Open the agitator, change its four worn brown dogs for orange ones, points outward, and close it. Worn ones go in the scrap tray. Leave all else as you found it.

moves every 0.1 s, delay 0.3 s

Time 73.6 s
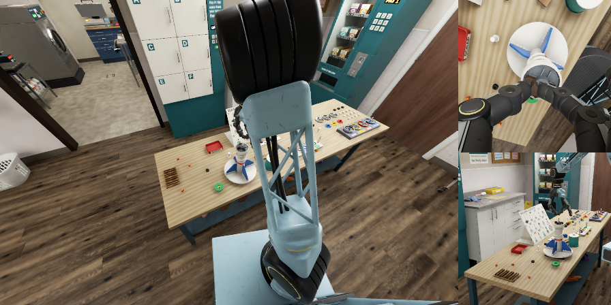C547 R518639412501600499578498437005t500484675i530598675m500513678r470595676e512515311

R483519517500453500500
R482522518501453501500
R482524518501453501500
R483523518501453500500
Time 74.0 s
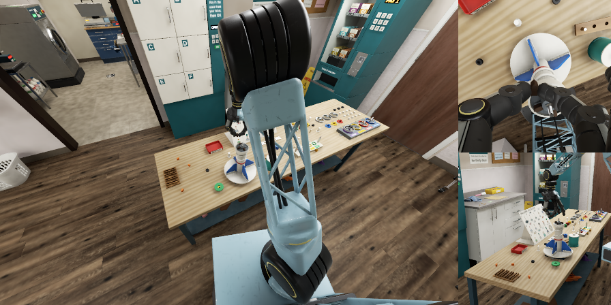C547 R511644420502600500600498503005t500484675i530598675m500513678r470594677e512518318

R483524517500453500500
R482524518500452501500
R483525518500452501500
R483524518501453500500
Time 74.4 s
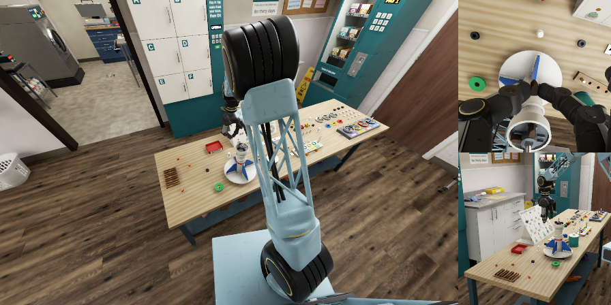C547 R503654427502600501574498567005t500484675i530598676m500513678r470594677e513523328

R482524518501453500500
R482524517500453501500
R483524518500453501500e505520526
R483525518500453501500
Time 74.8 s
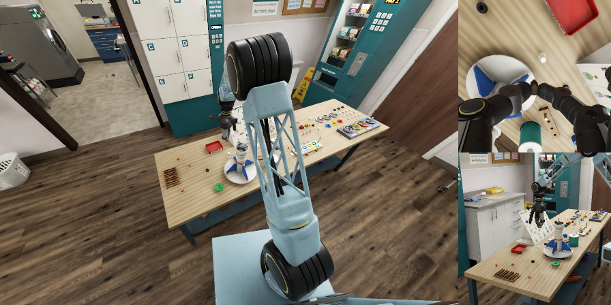C547 R495665435501600502513498599005t500484675i530598676m500513678r470594677e515530339

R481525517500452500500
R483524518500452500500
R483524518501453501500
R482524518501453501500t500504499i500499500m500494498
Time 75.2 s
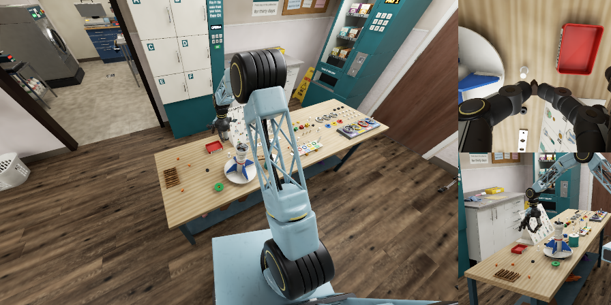C547 R487675443499600501446499584005t500484675i530598676m500513678r470594677e518538350

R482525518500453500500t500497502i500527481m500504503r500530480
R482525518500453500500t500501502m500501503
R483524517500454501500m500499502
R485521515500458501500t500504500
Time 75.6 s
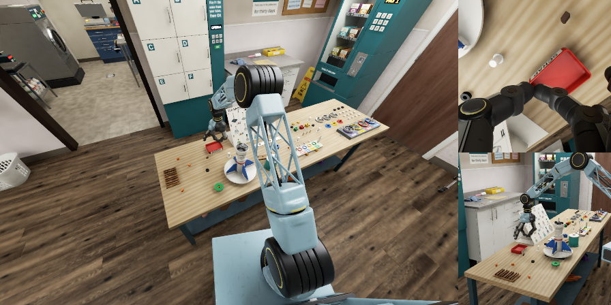C547 R479685450499600500404499529000t500488674i530598675m500507676r470595676e521550362

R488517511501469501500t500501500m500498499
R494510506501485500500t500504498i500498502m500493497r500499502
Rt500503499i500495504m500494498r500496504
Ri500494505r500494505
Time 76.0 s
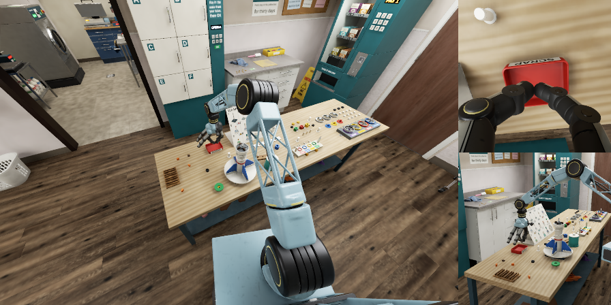C547 R472695457498600499406498466000t500488676i530624657m500509679r470624657e523564372

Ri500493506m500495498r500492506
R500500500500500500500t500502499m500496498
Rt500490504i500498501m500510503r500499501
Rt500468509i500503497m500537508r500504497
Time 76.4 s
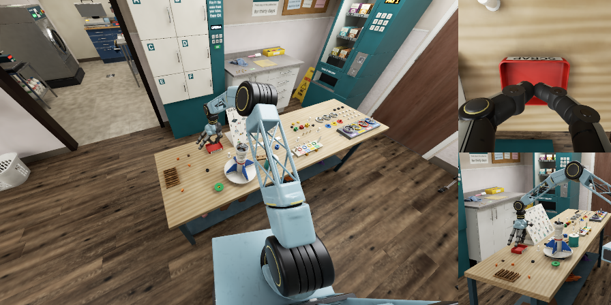C547 R472697458499600499409499459000t500488676i530619661m500508678r470619661e524567374

Rt500436505i500507494m500556506r500507494
Rt500431498i500508494m500561500r500507494
Rt500452495m500542496
Rt500473492m500532492
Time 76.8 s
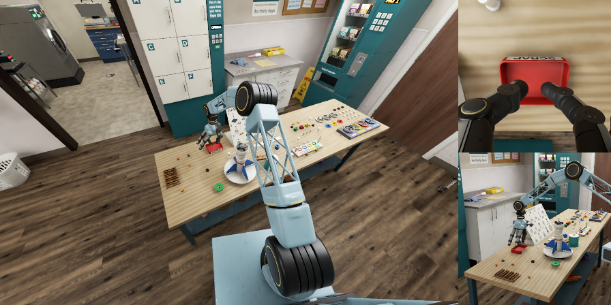C547 R472697458499600499409499459033t500472682i530618662m500528684r470618662e523567374

Rt500484494
hold
R498500499500502500500t500497497m500502498
R490502497500509500500t500505499m500496499
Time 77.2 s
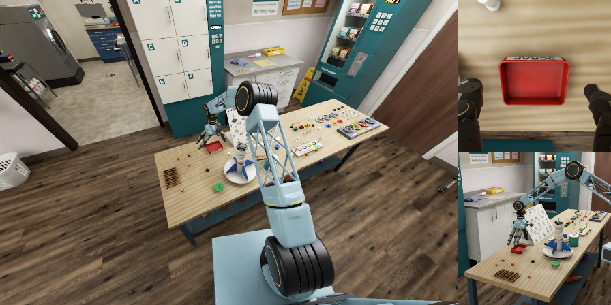C547 R472697458499600499409499459140t500416680i530625657m500580682r470624657e523567374

R479504493500519500500t500509499m500492500
R467507490500529499500t500509499m500490500
R458508487500536499500t500510499m500490500
R455509486500540500500t500509500m500489500
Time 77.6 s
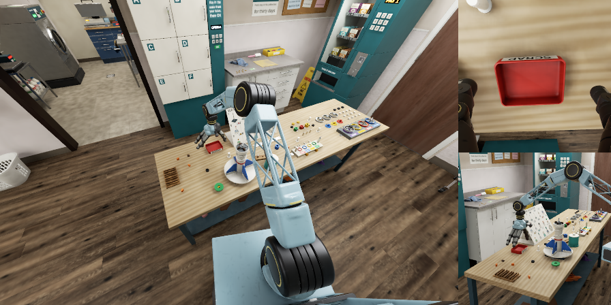C547 R468697457499600499405498468150t500412677i530624657m500586678r470624657e522567374

R456508486501540500500t500508500m500489500
R456508486501540499500t500506500m500489500
R454509485500541499500t500506500m500489500
R453510485500541500500t500507500m500489500
